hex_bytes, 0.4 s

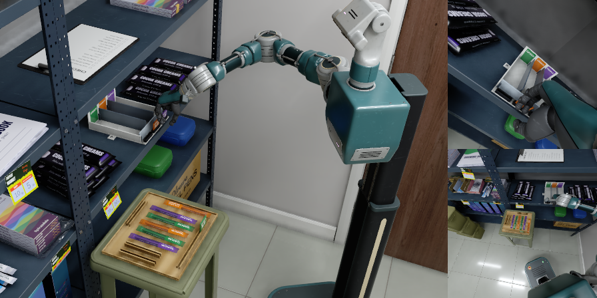R -140 1139 1627, -6 100 2, -94 -7 34, 17, tips 15 32 124, 24 63 126, 6 64 126, -10 40 66, -22 39 60. Base. Camera 1536, 3 61 79, 100 -5 0

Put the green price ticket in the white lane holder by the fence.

AA344A82083A80282AD69800800800800800800800800800800800800800800800800800800
